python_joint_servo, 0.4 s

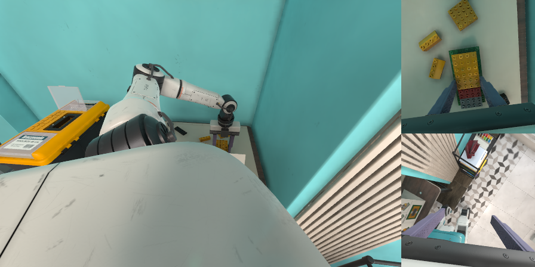R joints 133 39 -97 110 -51 98 -108, 341 -147 419, 0 0 -100, 0 -100 0, 128. L joints 23 90 -46 93 -92 66 71, 346 551 67, 1 1 -100, 92 -39 0, 63. Torso joints 378. Base. Head 73 40. Camera 92 78 608, 22 74 -64, 96 -29 0
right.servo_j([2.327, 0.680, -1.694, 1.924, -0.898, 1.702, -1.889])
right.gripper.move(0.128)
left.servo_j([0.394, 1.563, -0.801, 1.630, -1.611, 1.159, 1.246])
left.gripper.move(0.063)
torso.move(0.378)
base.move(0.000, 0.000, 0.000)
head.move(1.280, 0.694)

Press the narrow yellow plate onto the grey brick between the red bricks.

right.servo_j([2.329, 0.680, -1.692, 1.921, -0.895, 1.706, -1.890])
left.servo_j([0.398, 1.567, -0.798, 1.644, -1.617, 1.173, 1.259])
left.gripper.move(0.078)
torso.move(0.377)
